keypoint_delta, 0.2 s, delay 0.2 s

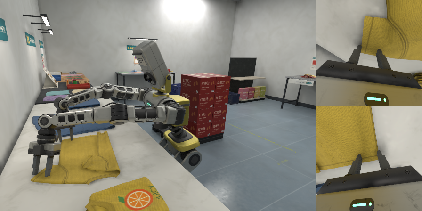R -517 478 963, 0 100 0, -91 0 -41, 45. L -470 476 654, -6 93 -37, 99 0 -16, 45. Base. Camera 1295, 0 27 96, 100 -1 0

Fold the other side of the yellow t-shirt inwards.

R500505500500499500500499500 L500503500501501500501501499 B500500500
